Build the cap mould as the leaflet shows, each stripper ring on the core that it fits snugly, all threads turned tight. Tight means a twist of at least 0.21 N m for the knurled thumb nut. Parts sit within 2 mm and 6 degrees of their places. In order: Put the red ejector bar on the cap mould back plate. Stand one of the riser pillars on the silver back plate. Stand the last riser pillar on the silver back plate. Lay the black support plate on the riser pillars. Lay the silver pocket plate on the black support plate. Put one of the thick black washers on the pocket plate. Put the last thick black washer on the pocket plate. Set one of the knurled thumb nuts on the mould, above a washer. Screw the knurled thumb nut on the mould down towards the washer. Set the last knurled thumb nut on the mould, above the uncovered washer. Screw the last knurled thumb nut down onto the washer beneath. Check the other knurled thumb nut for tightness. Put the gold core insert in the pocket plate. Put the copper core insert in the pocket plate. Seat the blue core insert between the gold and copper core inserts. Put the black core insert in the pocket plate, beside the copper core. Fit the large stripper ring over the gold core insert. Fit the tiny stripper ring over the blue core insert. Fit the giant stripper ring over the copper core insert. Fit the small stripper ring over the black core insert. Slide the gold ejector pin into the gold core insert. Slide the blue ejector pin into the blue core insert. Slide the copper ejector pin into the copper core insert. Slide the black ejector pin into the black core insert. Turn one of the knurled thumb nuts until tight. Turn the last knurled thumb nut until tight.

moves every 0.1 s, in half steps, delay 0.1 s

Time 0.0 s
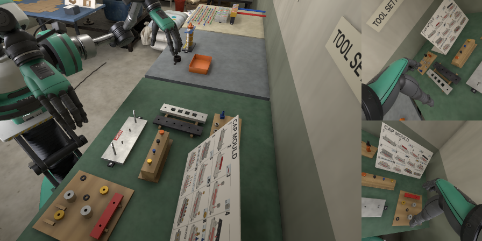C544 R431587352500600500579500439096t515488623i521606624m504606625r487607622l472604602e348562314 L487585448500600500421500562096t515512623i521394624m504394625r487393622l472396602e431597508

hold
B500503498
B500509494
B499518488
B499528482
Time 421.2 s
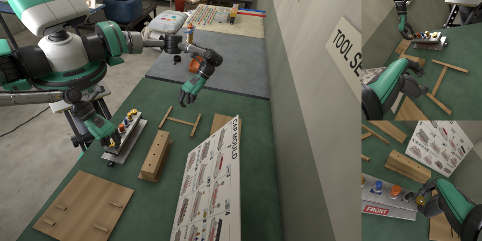C544 R441650375502600500585498447020t509530623i525563625m507567625r490542556l478542551e347579347 L516639429499600501580501560031t515476625i524430626m507430626r490460566l479461560e496608510

R496498497499532503500
R496498497500522500500t517529488
hold
Rt516530487i497483493m499487494
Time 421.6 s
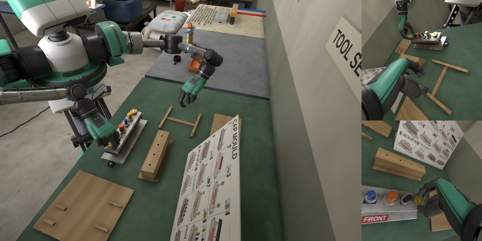C544 R441650375502600500576499435019t511530624i525565626m507564625r490543556l478542551e350578347 L515639429499600501580500560031t515476625i524430626m507430626r490460566l479461560e496608510

hold
R501500502501504502500
R502498504501514502500t517529488i496482494
R503498505500526500500
R503498505500534500500
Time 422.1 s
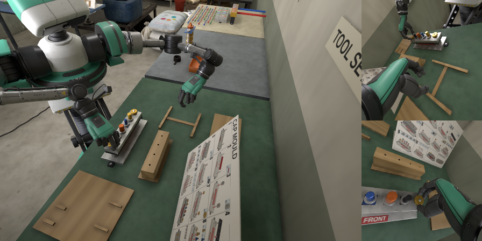C544 R440650375501600500572499430019t511530624i526565625m506564624r490543556l478542551e353578348 L515639429499600501580500560031t515476625i524430626m507430626r490460566l479461560e496608510

R503498505500534500500
R502498504500534500500e537496511
R501500502500532500500
R497500499501522502500t502526489
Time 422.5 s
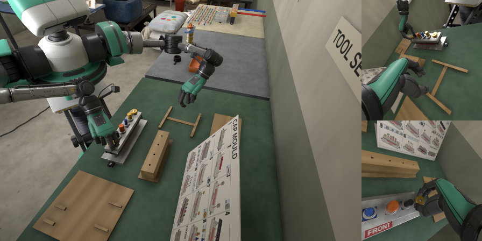C544 R442650375502600500553499415013t528535622i525562625m506565625r490543556l478542551e360578350 L516639429499600501580501560031t515476625i524430626m507430626r490460566l479461560e496608510

Rt489516493i497489495
R489498505t488506499i498489496m500486495
Ri498488496
Rt492504499i498488496
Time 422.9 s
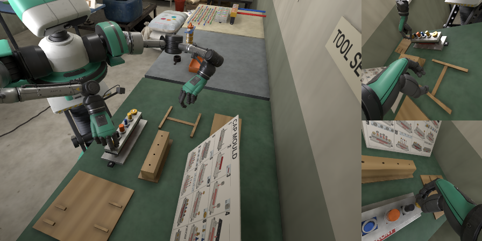C544 R443650375502600500547499412000t530553616i523559624m506562625r490543556l478542551e361578350 L516639429499600501580501560031t515476625i524430626m507430626r490460566l479461560e496608510

Rt491496502i499495498m500493497r500499502l501499502
Rt489479506i500507500m500505499r500498506l500499503
Rt489467508i501516501m500513500l501497507
Rt488463509i501516501m500514501r500499508l500499504
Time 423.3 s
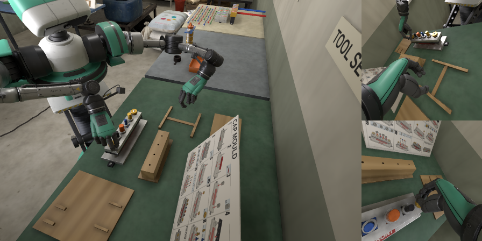C544 R443649375502600500547499412002t530548617i523565624m506566624r490541560l478541554e361578350 L516639429499600501580501560031t515476625i524430626m507430626r490460566l479461560e496608510

Rt486460507i500511501
Rt484465503r500499503l500500502
Rt491491500m500501500r500500501
R502498499t498505500
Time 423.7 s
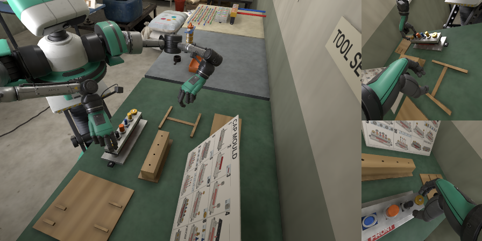C544 R440650375501600500547500412053t513507624i523576625m506576625r490540566l478540558e361578350 L515639429499600501580500560031t515476625i524430626m507430626r490460566l479461560e496608510

R501486502t501511500m500499500l501500501
R499470498500498500500t502508500
R493458490500492500500
R489448483500486500500t501497500i500504500m500504500l500499501e462476501
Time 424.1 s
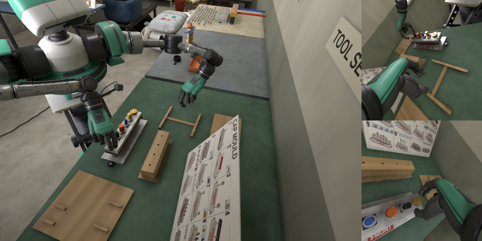C544 R440644374501600500549500413042t514518624i523576625m506575625r490540566l479540559e358576350 L516639429499600500580501560031t515476625i524430626m507430626r490460566l479461560e496608510

R492432484t501492500i500509500m500509500e462468503
R495414485500498500500e468466507
R493412477500504500500e470474506
R490416465500508500500e470478506
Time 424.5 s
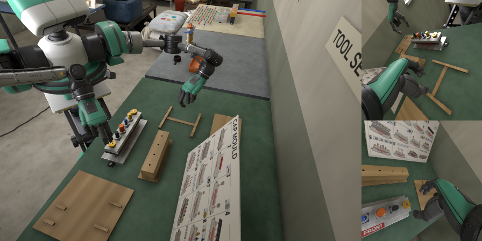C544 R439627370501600500552499415058t515510624i523584625m506584625r490540566l478539559e350569351 L516639429499600500580501560031t515476625i524430626m507430626r490460566l479461560e496607510

R486440458500508500500t500499500e469484504
R487462455500506500500
R490486467
R494502483498502501500
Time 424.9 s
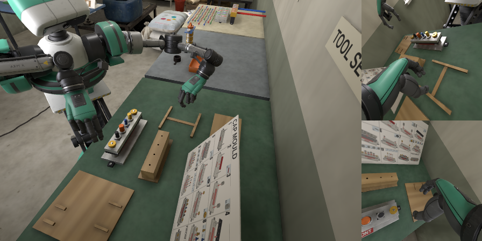C544 R436619361501600500548500412059t515510624i523584625m506584625r490540566l478539559e344568351 L515639429499600501580501560031t515476625i524430626m507430626r490460566l479461560e496607510

R497510495
hold
R501502502
hold
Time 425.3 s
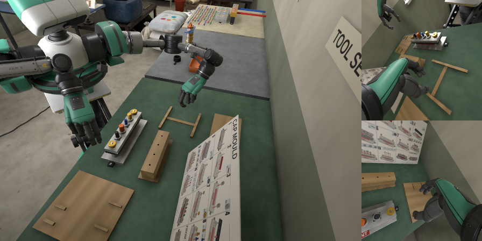C544 R436620361501600499548499412059t515509624i523584625m506584625r490540566l478539559e344568351 L516639429499600501580501560031t515476625i524430626m507430626r490460566l479461560e496607510

R500500500
hold
hold
hold
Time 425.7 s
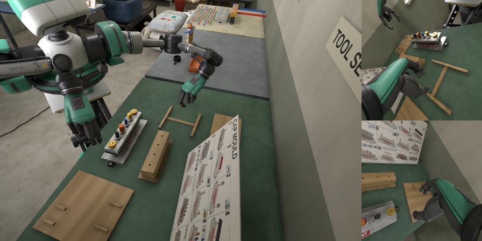C544 R436620361501600499548499412059t515509624i523584625m506584625r490540566l478539559e344568351 L516639429499600501580501560031t515476625i524430626m507430626r490460566l479461560e496607510

hold
hold
hold
hold
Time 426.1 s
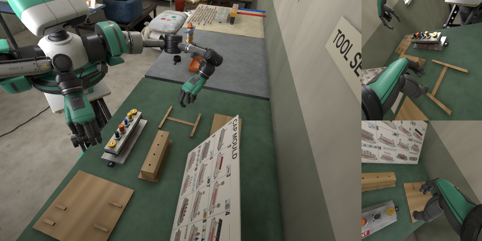C544 R436620361501600499548499412059t515509624i523584625m506584625r490540566l478539559e344568351 L516639429499600501580501560031t515476625i524430626m507430626r490460566l479461560e496607510

done
